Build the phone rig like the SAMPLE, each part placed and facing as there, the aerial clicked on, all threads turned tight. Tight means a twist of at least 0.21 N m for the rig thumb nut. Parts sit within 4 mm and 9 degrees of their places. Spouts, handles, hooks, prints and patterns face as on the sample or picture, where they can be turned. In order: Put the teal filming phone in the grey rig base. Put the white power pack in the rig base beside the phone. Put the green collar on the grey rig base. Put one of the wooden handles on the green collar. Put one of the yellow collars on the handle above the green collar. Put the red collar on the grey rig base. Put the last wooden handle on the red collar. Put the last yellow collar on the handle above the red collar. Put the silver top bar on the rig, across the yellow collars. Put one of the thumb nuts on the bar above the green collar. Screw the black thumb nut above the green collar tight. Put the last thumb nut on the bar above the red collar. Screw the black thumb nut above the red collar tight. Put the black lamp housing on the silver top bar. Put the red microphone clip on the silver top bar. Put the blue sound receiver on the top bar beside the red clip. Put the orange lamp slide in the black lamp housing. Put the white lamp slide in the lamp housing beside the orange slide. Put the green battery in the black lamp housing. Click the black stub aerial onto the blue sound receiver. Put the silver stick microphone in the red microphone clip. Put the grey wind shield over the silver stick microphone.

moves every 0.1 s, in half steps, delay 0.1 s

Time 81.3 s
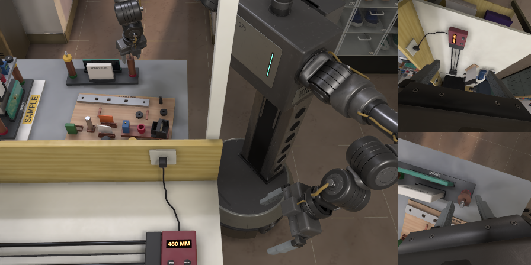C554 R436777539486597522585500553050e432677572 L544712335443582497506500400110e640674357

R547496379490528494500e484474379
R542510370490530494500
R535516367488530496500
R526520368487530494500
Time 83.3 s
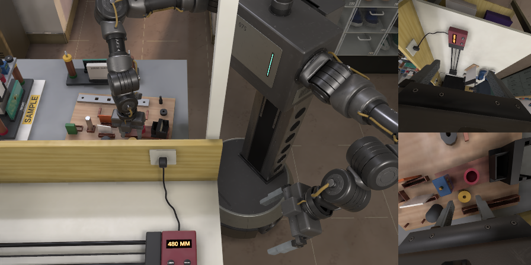C554 R444795454500600500599500490050e433690503 L545713335443582497506500400110e640674357

R499542498
R499548498
R499536498498500501470
R501520502
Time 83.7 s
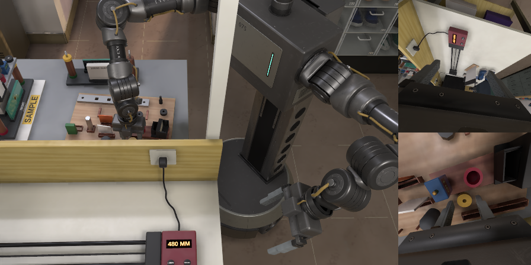C554 R444802454500600500599500490050e433695502 L544713335443582497506500400110e640674357

hold
R501500502
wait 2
R500496500
R500480500
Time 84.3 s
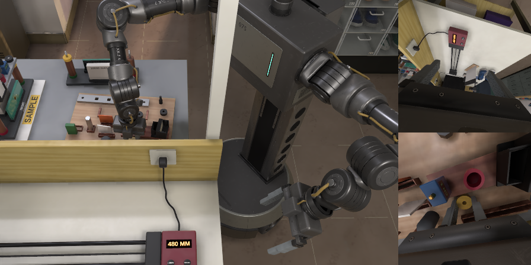C554 R444803454500600500599500490031e433697502 L545713335443582497506500400110e640674357

R499456503
R498424520e494440525
R494400541502498499500e487418552
R491396575502496499500e482416583
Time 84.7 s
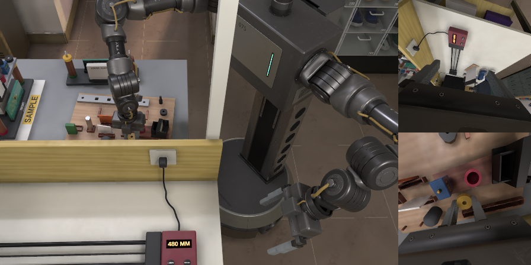C554 R444795455500600499599500490031e432691505 L544713335443582497506500400110e640674357

R488410605502494499500e479428610
R487432627500494500500e481446628
R486448636502492499500e485460639
R486460641502492499500e491480650
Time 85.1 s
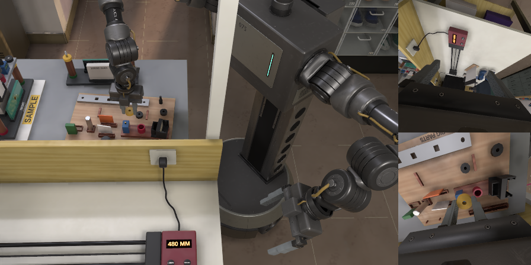C554 R442777474499600499600501493031e429676525 L545713335443582497506500400110e640674357

R484464642502492499500e499504659
R483464640502492499500e512508661
R484464642502492499500e528506660
R485464644500492500500e545504662
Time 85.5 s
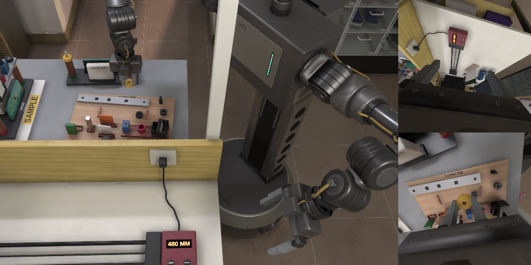C554 R439769502500600499600500499031e429675556 L545713335443582497506500400110e640674357

R485468639500492500500e555516656
R485476632502492499500e559534642
R487490619503494501500e557548620
R492506584503496501500
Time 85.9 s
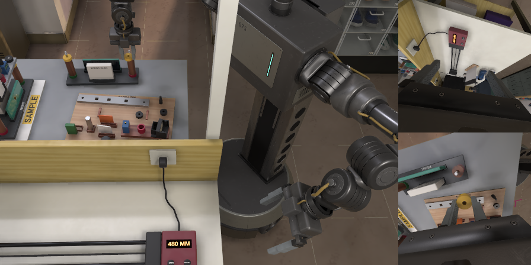C554 R436762529500600499600500505031e439678588 L545712335443582497506500400110e640674357

R495518547
R498516520
R499508505
hold
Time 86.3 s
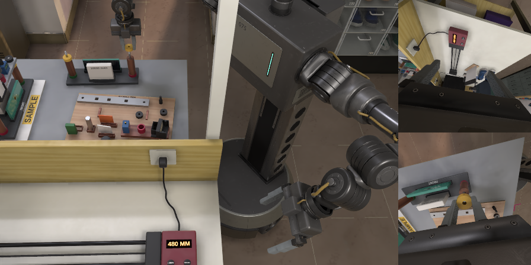C554 R435765541500600500600500507031e445685599 L545713335443582497506500400110e640674357

hold
hold
hold
R499502498
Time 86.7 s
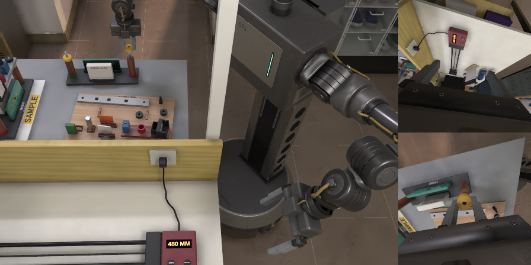C554 R435765541500600500600500507031e445685599 L545713335443582497506500400110e640674357

R499506498
R499510498
R500510500
R500510500
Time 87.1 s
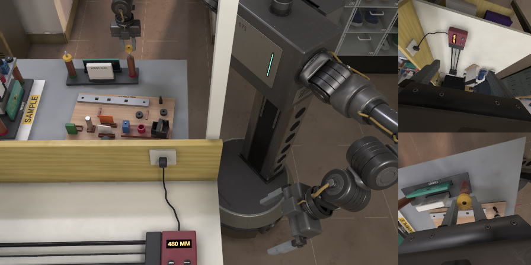C554 R435766541500600500600500506031e445685599 L545713335443582497506500400110e640674357

R500510500
R500510500
R500510500
R500512500
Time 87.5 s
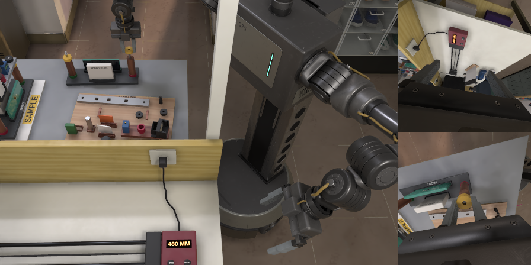C554 R435768541500600500600500506031e445686599 L545713335443582497506500400110e640674357

R500512500
R500510500
R500510500
R501512502
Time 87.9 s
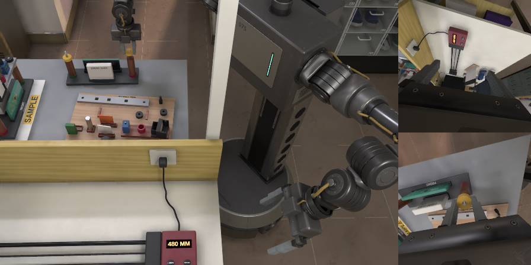C554 R435770541500600500600500507031e444687598 L545713335443582497506500400110e640674357

R500512500
R500510500
R500510500
R501510502
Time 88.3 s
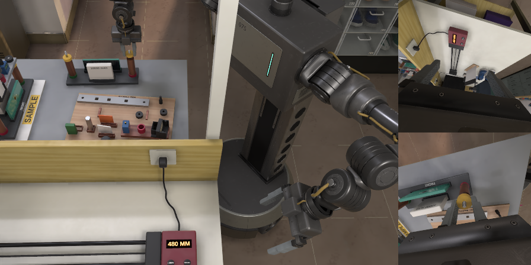C554 R435773541500600500600500506031e444687598 L545713335443582497506500400110e640674357

R500510500
R500510500
R500510500
R500512500
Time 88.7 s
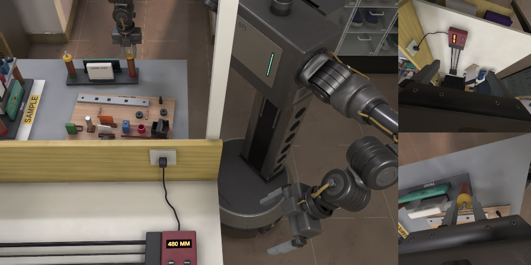C554 R435775541500600500600500506031e444688598 L545713335443582497506500400110e640674357

hold
R500504500
hold
hold
R501500502500500500513
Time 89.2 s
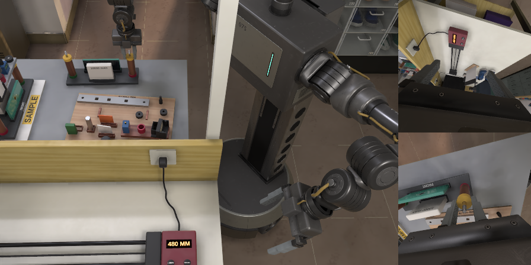C554 R435776541500600500600500507031e443688597 L545713335443582497506500400110e640674357

hold
hold
hold
hold
hold
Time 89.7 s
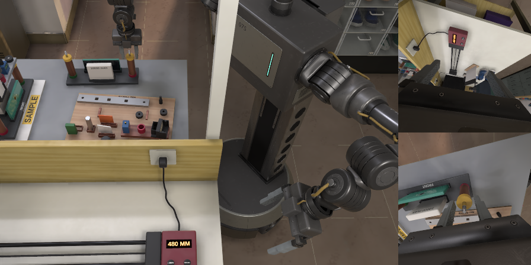C554 R435776541500600500600500507044e443689598 L545713335443582497506500400110e640674357

R502492496500498500500
R504474491500494500500
R505468474500478500509
R509480448500454500500
R511500428500434500500
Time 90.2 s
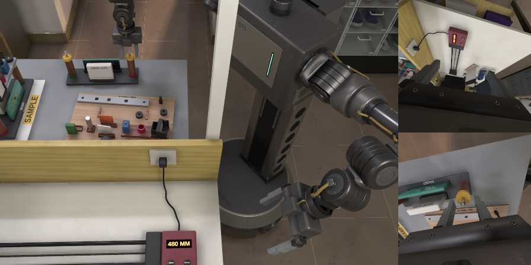C554 R435773539500600500599500513044e443687596 L544712335443582497506500400110e640674357

R505516418500424500500e455470406
R493524418499420498500
R480530423499418498500e464502412
R468536431500418500500e468520423
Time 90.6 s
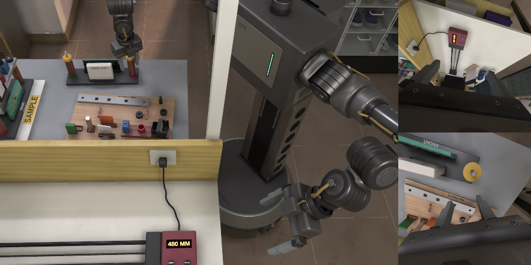C554 R436775523500600500581500559053e434681579 L545713335443582497506500400110e640674357

R455542436500418500500e473522423
R444550440500420500500e477532437
R437558449498426501500e482542446
R445560463498442501500
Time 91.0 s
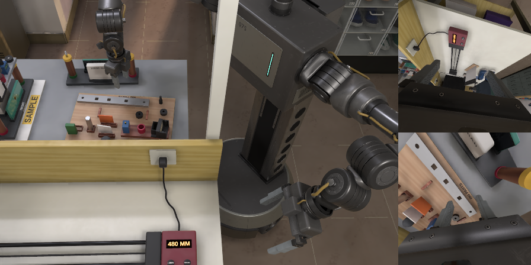C554 R427783510501600501535499594053e428685563 L545712335443582497506500400110e640674357

R462556479498462501500
R480540491500480500500
R493520500
hold
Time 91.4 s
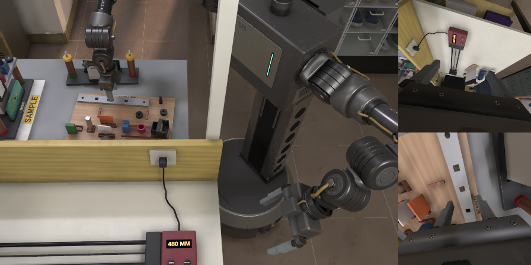C554 R419794504501600501506499600053e426692555 L544713335443582497506500400110e640674357

hold
hold
R500520500e499518498
R499540498e498540497
